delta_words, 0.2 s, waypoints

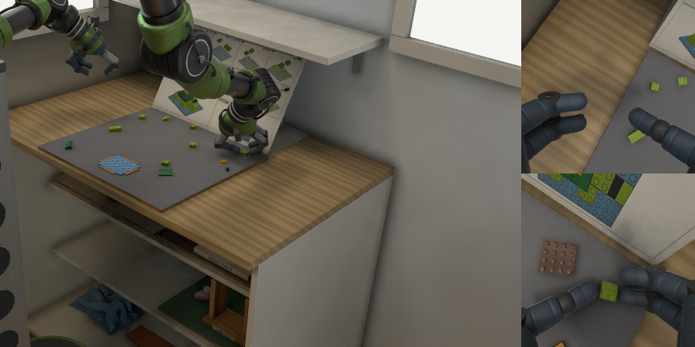R 21 765 1585, 21 87 46, 98 -22 -2, 20, tips 0 -18 128, 12 19 131, -12 19 131. L -374 636 1729, 12 86 49, 97 0 -23, 38, tips 0 28 129, 12 -27 130, -12 -27 130. Base. Camera 779, 4 46 89, 100 -8 0

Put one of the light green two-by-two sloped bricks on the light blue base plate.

R right 1 down 2 near 1 tipaway 0 close 12t500506501i500492500m500492500 L right 1 tipnear 1 open 1t500499499i500501500m500501500 B500500500
